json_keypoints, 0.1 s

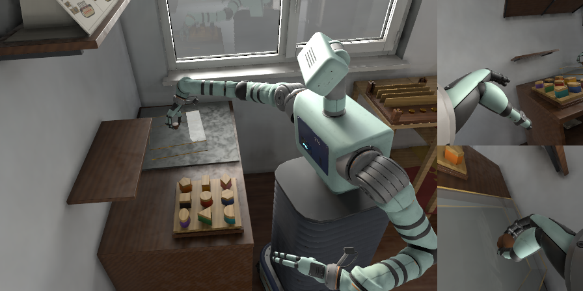R 490 -608 129, 0 -1 -100, 92 39 -1, 26, tips 13 19 104, 21 58 105, 5 58 106. L 309 247 164, 27 -74 -62, -84 14 -53, 81, tips 13 10 103, 18 -89 104, 3 -90 105. Base. Camera 610 668 1005, -20 -75 -63, -95 30 -6
{"right": {"points": [490.8, -606.7, 248.6, 469.3, -616.8, 128.8, 511.7, -598.8, 128.5], "thumb": [13.2, 19.2, 104.4], "index": [20.9, 57.8, 105.3], "middle": [5.4, 57.9, 105.5]}, "left": {"points": [276.8, 335.5, 237.8, 266.8, 253.7, 137.1, 351.0, 239.8, 190.3], "thumb": [12.8, 10.3, 103.3], "index": [17.8, -89.0, 104.3], "middle": [3.4, -89.5, 105.2]}, "base": [0.0, 0.0, 0.000]}

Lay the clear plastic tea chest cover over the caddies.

{"right": {"points": [487.8, -560.2, 272.7, 474.4, -568.4, 152.8, 501.0, -552.1, 152.7], "thumb": [15.0, 43.3, 96.3], "index": [18.8, 44.5, 101.4], "middle": [4.9, 45.4, 100.9]}, "left": {"points": [276.3, 336.3, 237.5, 266.4, 254.4, 136.9, 350.6, 240.5, 190.2]}, "base": [0.0, 0.1, 0.000]}
